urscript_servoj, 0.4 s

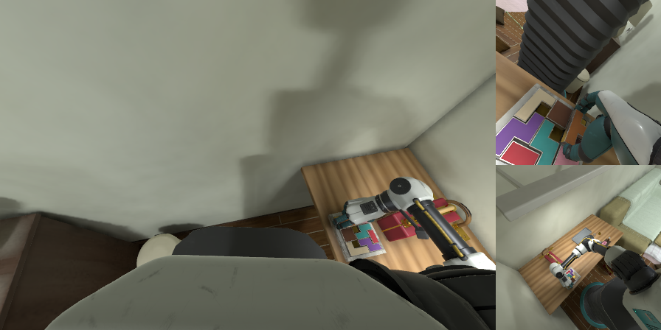R joints -19 52 105 86 -83 -95, 233 -358 845, -1 0 -100, -20 98 0, 65, tips 16 7 124, 24 87 125, 7 87 125, -10 42 59, -22 40 53. Torso joints 458. Base. Camera 56 -4 1544, 50 2 -86, 3 -100 0
servoj([-0.3291, 0.9044, 1.8302, 1.4986, -1.4475, -1.6620])
rq_move(84)
set_thumb([0.016, 0.007, 0.124])
set_index([0.024, 0.087, 0.125])
set_middle([0.007, 0.087, 0.125])
set_ring([-0.010, 0.042, 0.059])
set_little([-0.022, 0.040, 0.053])
set_torso([0.458])
set_base([0.000, 0.000, 0.0000])

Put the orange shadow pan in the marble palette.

servoj([-0.3263, 0.8953, 1.8180, 1.4952, -1.4490, -1.6807])
rq_move(123)
set_thumb([0.016, 0.014, 0.124])
set_index([0.023, 0.082, 0.125])
set_middle([0.007, 0.085, 0.125])
set_ring([-0.011, 0.042, 0.058])
set_little([-0.021, 0.040, 0.053])
set_base([0.000, 0.000, -0.0001])
